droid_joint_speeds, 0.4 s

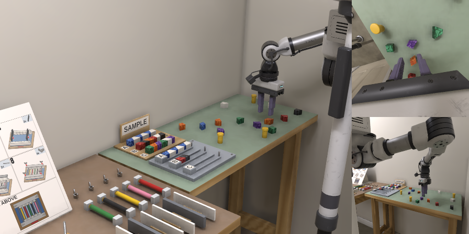R joints 74 104 -105 124 -86 70 -52, 625 -104 63, 0 0 -100, 99 17 0, 35. Torso joints 626. Base. Camera -589 1162 701, 76 -54 -36, -57 -82 1

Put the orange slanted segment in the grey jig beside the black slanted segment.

[0.09, -0.04, -0.04, -0.13, 0.01, -0.02, -0.20, 0.68, 0.000, 0.000, 0.000, 0.000]
